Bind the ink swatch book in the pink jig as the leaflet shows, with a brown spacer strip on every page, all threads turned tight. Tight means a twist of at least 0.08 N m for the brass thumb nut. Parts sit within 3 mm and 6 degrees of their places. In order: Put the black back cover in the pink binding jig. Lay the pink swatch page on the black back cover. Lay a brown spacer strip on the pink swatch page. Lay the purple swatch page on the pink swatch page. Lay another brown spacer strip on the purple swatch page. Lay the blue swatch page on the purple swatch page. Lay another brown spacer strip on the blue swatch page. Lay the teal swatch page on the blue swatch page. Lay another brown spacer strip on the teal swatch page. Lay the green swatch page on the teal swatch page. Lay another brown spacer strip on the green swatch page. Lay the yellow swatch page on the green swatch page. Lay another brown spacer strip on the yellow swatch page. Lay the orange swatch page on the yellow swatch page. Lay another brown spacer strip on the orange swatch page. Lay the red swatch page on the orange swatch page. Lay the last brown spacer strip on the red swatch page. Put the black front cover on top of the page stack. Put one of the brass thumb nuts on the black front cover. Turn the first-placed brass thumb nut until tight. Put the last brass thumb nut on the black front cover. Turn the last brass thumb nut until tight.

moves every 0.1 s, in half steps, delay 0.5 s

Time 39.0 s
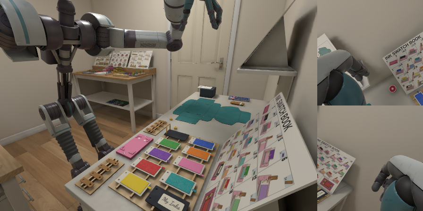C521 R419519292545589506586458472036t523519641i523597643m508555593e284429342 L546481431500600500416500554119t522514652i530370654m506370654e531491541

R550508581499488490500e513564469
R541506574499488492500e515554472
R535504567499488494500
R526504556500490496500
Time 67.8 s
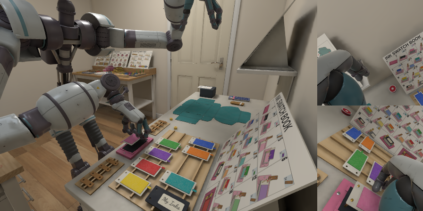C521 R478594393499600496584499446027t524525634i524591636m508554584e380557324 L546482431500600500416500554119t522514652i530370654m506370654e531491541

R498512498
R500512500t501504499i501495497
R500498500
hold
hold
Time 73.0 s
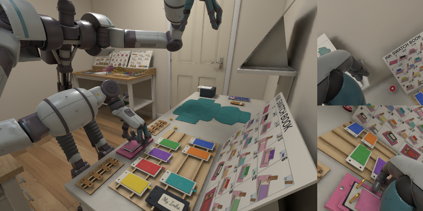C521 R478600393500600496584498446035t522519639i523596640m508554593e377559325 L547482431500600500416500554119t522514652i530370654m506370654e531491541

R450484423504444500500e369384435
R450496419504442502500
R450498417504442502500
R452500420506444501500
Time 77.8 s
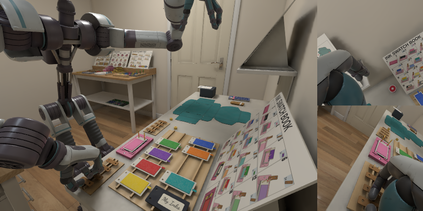C521 R446600342500600500557500582002t524539634i528569636m509553588e331509303 L546481431500600500416500554119t522514652i530370654m506370654e531491541

R563496588e580528494
R563498586t501507497m500501498e582530498
R561500586e587536503
R561500588e587534505
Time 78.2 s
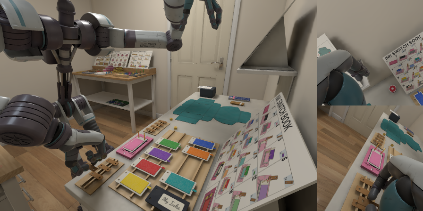C521 R451589348500600500558500581002t524539634i527569636m509554584e333508302 L546481431500600500416500554119t522514652i530370654m506370654e531491541

R561500588502502498500m500501499e590534511
R563498586e590532515
R558500581e586530518
R551498573e580526520
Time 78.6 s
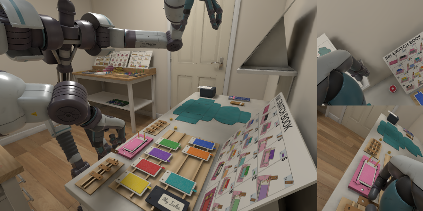C521 R464588366499600499559501581002t524539634i527569636m509554580e350514301 L547482431500600500416500554119t522514652i530370654m506370654e531491541

R544500562500502498500e566522520
R537504551
R526508536
R514510525
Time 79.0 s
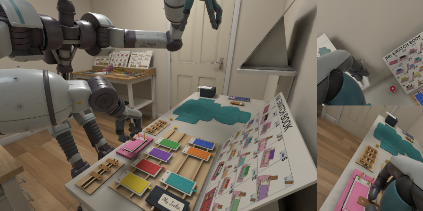C521 R477588384499600500560500580003t524539634i527569636m509555579e369521303 L546481431500600500416500554119t522514652i530370654m506370654e531491541

R509508513
R505504506
hold
hold
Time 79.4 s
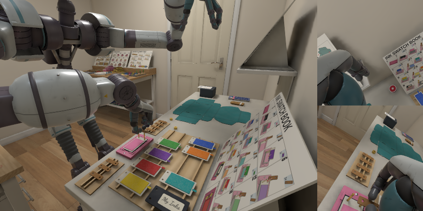C521 R487588398500600500560500580003t524539634i527569636m509555579e385526307 L547481431500600500416500554119t522514652i530370654m506370654e531491541

R484504504500502500500
R468506505500506500500
R470508505
R482506502500502498500
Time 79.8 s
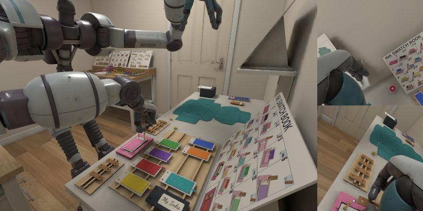C521 R490590401500600500560500580003t524539634i527569636m509555579e388528309 L546481431500600500416500554119t522514652i530370654m506370654e531491541

R492508503
R498508500
R502508500
R502506500
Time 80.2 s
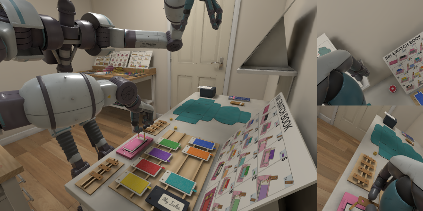C521 R486590402500600500562500578003t524539634i527569636m509555579e385528309 L547482431500600500416500554119t522514652i530370654m506370654e531491541

R500504500
hold
hold
hold
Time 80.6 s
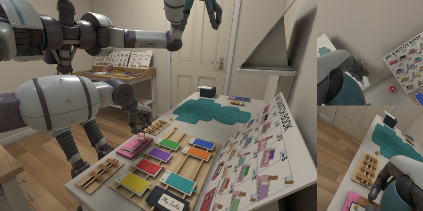C521 R484592402501600500563499578003t524539634i527569636m509555579e383529308 L547482431500600500416500554119t522514652i530370654m506370654e531491541

R500502500
R500502500500500502500
R500502500
R502502502
R500502502
R498502502
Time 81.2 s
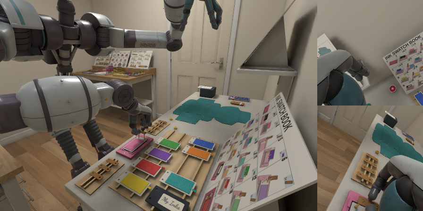C521 R485593402501600500563499578003t524539634i527569636m509555579e383530309 L546481431500600500416500554119t522514652i530370654m506370654e531491541

R498502500
R500502500
R500504500
R500506500t502507498i501493496
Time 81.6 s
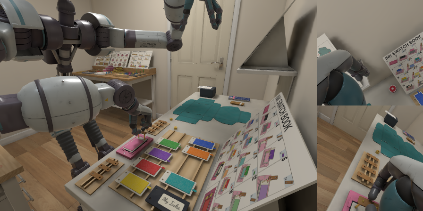C521 R485593403500600500563500578003t524539634i527569636m509555579e384530309 L546481431500600500416500554119t522514652i530370654m506370654e531491541

hold
hold
hold
R500506498
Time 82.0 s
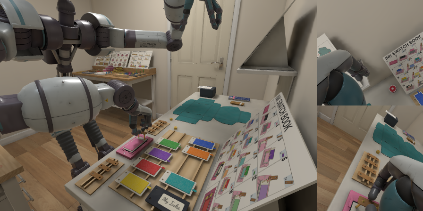C521 R485594403500600500563500578003t524539634i527569636m509555579e383530309 L546481431500600500416500554119t522514652i530370654m506370654e531491541

R500512498500500498500
R500518498
R500522498
R502518498t500503498i501497499m500500502
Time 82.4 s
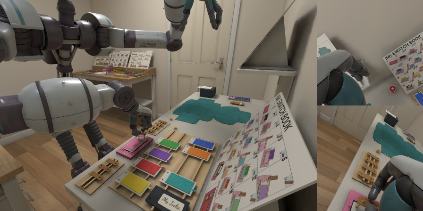C521 R485594403500600500563500578003t524539635i527569636m509555579e383530309 L546481431500600500416500554119t522514652i530370654m506370654e531491541

R500514498m500500503
R500514498t500504498i501496499m500500502e500500500
R500514498
hold
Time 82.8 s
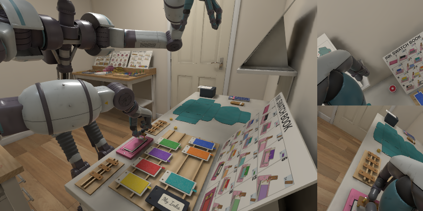C521 R485596403501600500562499578000t525543633i528567635m509555579e383531309 L546482431500600500416500554119t522514652i530370654m506370654e531491541

R500504500t500505498i500495497m500500499
hold
hold
Rt500502499i500497499
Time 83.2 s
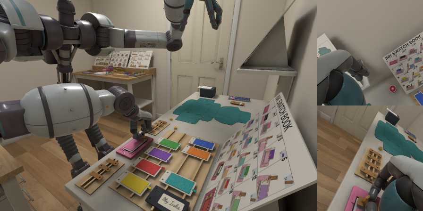C521 R485600402501600500563500578000t525543633i528567635m509555581e383532310 L546481431500600500416500554119t522514652i530370654m506370654e531491541

Rt501500500i501500500m500500501
Rt500499500i500501500
hold
Rt500498500i500502500
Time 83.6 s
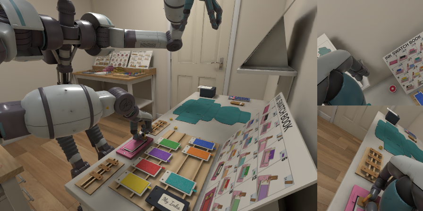C521 R485600402501600500563499578000t524543633i527567635m509555580e383533310 L546481431500600500416500554119t522514652i530370654m506370654e531491541

Rt500498500i500502500
Rt500495500i499506500
Rt500492501i499511500m500499506
Rt500490501i498513500m500500507
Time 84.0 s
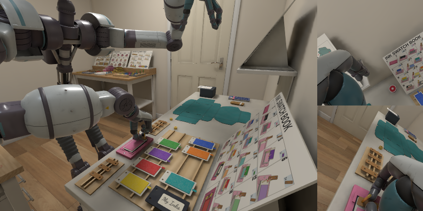C521 R485600402501600500563499578000t525543633i528568636m509555581e383532310 L546481431500600500416500554119t522514652i530370654m506370654e531491541

Rt500493501m500501509
Rt500497500m500501510
Rt500501500m500501510
Rm500501509
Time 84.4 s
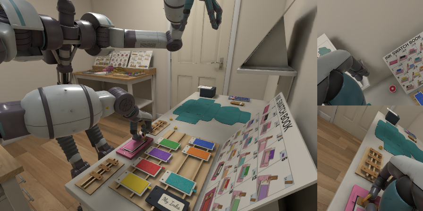C521 R485600402501600500563499578005t524539633i527572636m509555581e383532310 L546481431500600500416500554119t522514652i530370654m506370654e531491541

R500510498m499501510
Rm499501510
Rm499500509
Rm500500507
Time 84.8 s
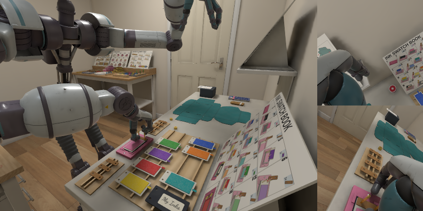C521 R485599402502600500563499578018t524531634i526583636m509555587e383532310 L546481431500600500416500554119t522514652i530370654m506370654e531491541

R498500496t500497500i500503500m500498503
R498494498t500493501i499507500m500497502
R498484498t499490502i498510502
R500474498t499491505i498509504m500496499
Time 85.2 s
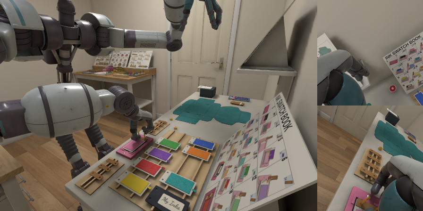C521 R485600403501600499562500578017t524532634i526584636m508556597e383532310 L546482432500600500416500554119t522514652i530370654m506370654e531491541

R500466498t498494504i499505504m500499499
R500460500m501499496
R507458489t500499501m500500495
R517462472502496500500m500501495
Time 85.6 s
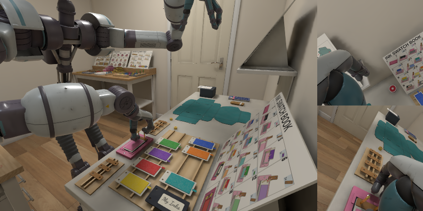C521 R485599403501600499562500578023t524528634i525588636m508555601e383532310 L546482431500600500416500554119t522514652i530370654m506370654e531491541

R533474448500494502500m500502496
R547488425500492502500e511474491
R556498414500492500500e514478495
R554508416500492500500m500500499
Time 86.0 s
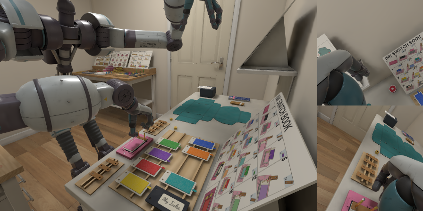C521 R485591402501600500563499578033t522520639i524595640m508553599e383529309 L546481431500600500416500554119t522514652i530370654m506370654e531491541

R545518431500494500500
R531536451500494502500
R519542470498496500500
R509538485498498500500
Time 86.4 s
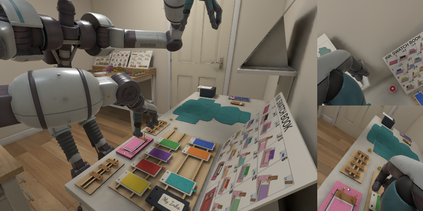C521 R492586390501600500559499581034t523521639i524595640m508554594e384524307 L546482431500600500416500554119t522514652i530370654m506370654e531491541

R501526494498498500500
R500512500
hold
hold
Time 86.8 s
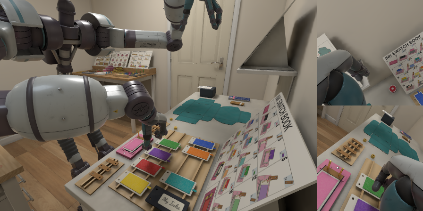C521 R501592377500600501555499584034t523521639i524595640m508554593e387525307 L546482431500600500416500554119t522514652i530370654m506370654e531491541

hold
R500514500
R500528500
R500530502e500508504
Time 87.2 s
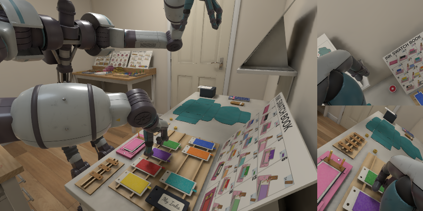C521 R501596375500600500554500584034t523521639i524595640m508554593e388527309 L546481431500600500416500554119t522514652i530370654m506370654e531491541

R502522500e500504502
R502514500e500504502
R498512502e498504500
hold
hold
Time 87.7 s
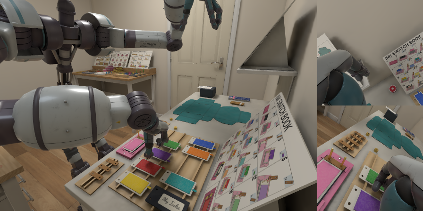C521 R501599376500600500554500584034t523521639i524595640m508554593e388528309 L546482431500600500416500554119t522514652i530370654m506370654e531491541

hold
R500502500
R500504500
hold
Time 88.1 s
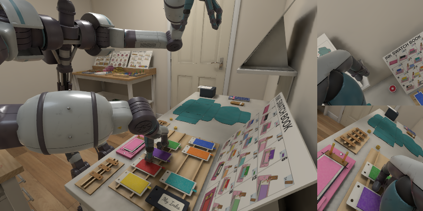C521 R502602376500600500554500584034t523521639i524595640m508554593e389529310 L546482431500600500416500554119t522514652i530370654m506370654e531491541

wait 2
R500506498
Ri499501501
hold
Rt500499500
hold
Rt501501497i500499497
Rt501505495i501496495
R500504500i501495495
Rt500503499i500500499
Rt500500502i500499501
Rt500501502i500497501m500500497
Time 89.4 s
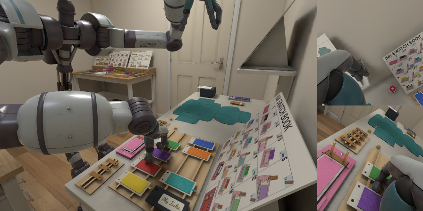C521 R501602376500600500554500584034t523521639i523595640m508554593e389529310 L546481431500600500416500554119t522514652i530370654m506370654e531491541

Rm500499496
Rt500503500i500497499m500500496
Rt500503499m500500496
R500502498m500500496
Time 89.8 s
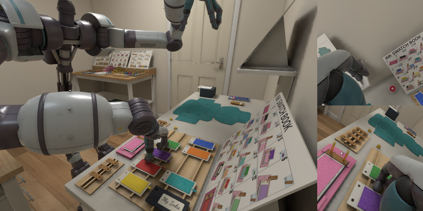C521 R501603376500600500554500584029t524524634i524593636m508554593e389529310 L547482431500600500416500554119t522514652i530370654m506370654e531491541

R500500498m500500497
R500498500m500500498
R500496500
Ri500498499
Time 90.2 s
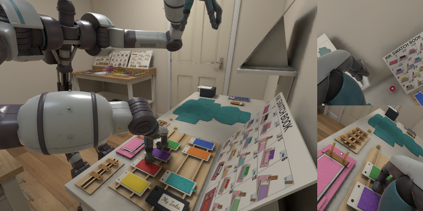C521 R501603376500600500554500584029t524524636i524592637m508554589e389529310 L546481431500600500416500554119t522514652i530370654m506370654e531491541

R500498500
R500498500
Rt501502497i500497498
R500498500i500497499
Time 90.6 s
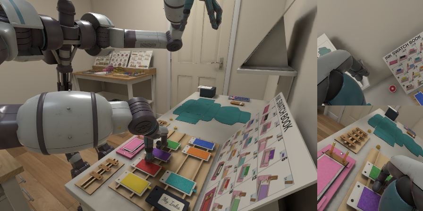C521 R501602376500600500554500584027t524525635i524591636m508554585e388529310 L546481431500600500416500554119t522514652i530370654m506370654e531491541

hold
Rt500504499i500496500
Ri501496499
hold
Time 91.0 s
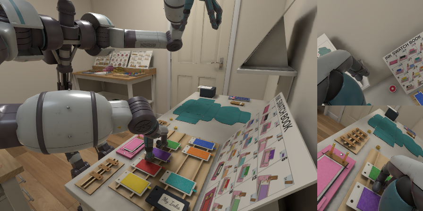C521 R501602376500600500554500584026t524526635i525590636m509554585e388529310 L546481431500600500416500554119t522514652i530370654m506370654e531491541

R500494500
R500484500500504500500
R498472502500524498500
R494462505500544500500
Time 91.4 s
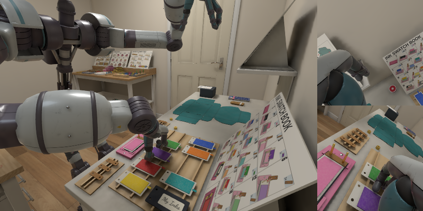C521 R501602376500600500554500584026t524526633i525591636m509554585e388529309 L546481431500600500416500554119t522514652i530370654m506370654e531491541

R485460508500552500500
R479462510498554500500
R471470515498556500500
R470474519498556500500
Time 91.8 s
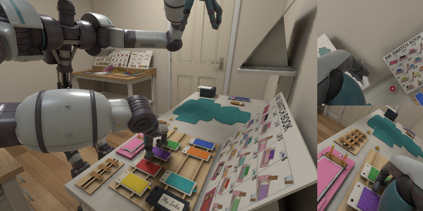C521 R501600376500600500555500584026t524526634i525590636m509554585e388528309 L547482431500600500416500554119t522514652i530370654m506370654e531491541

R464484522498556500500e470518503
R462490522498554498500e477526506
R460496522498554498500e483536512
R460500524498556500500e494544519
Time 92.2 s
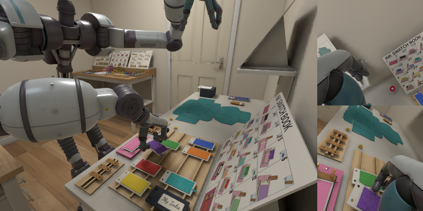C521 R499592377500600499580501560026t524526634i525590636m509554585e381525306 L546481431500600500416500554119t522514652i530370654m506370654e531491541

R462498524498556500500
R460502524496556502500
R460504522496556502500
R462506522496554502500
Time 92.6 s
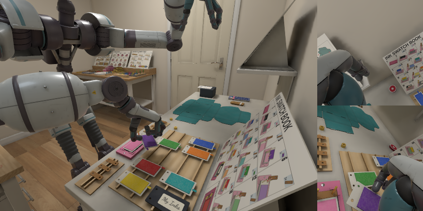C521 R492588381500600499597500523026t524526634i525590636m509554585e374529307 L546481431500600500416500554119t522514652i530370654m506370654e531491541

R468510519496546502500e531546531
R475512514496538502500e529538527
R485510508496524502500
R492508505496512502500
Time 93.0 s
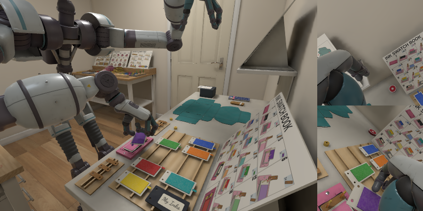C521 R484588386500600499598500483026t524526634i525590636m509554585e374538311 L546482431500600500416500554119t522514652i530370654m506370654e531491541

hold
hold
R500500502
hold
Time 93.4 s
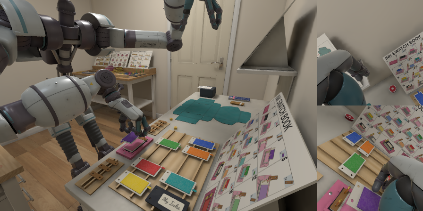C521 R477589389500600498587499450026t524526634i525590636m508554585e378548317 L546482431500600500416500554119t522514652i530370654m506370654e531491541

hold
hold
R507504507
R512506517500502500500t502504499i500496499
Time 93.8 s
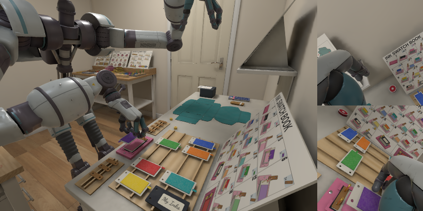C521 R476590390499600497584499446026t524526634i525590636m508554585e379550319 L546481431500600500416500554119t522514652i530370654m506370654e531491541

R512508517
R507508509
R502508502
R500508500
R500508500
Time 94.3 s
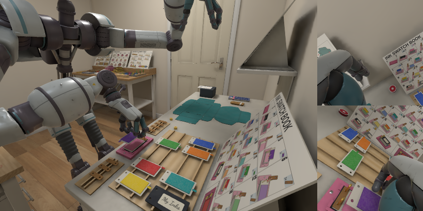C521 R476590391499600497584499446026t524526634i525590636m509554585e380550319 L546481431500600500416500554119t522514652i530370654m506370654e531491541

R500510500
hold
hold
R500500500
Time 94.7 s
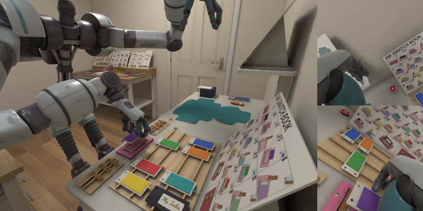C521 R478592393499600497584499445026t525526634i525590636m508554585e383553321 L547482431500600500416500554119t522514652i530370654m506370654e531491541

hold
hold
R500504500
R502508500
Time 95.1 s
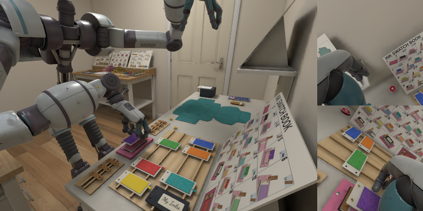C521 R478594393499600497584499445026t525526634i525590636m508554585e382553322 L546482431500600500416500554119t522514652i530370654m506370654e531491541

R502512500
R500512500
R500498500
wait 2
R500502500500500500500
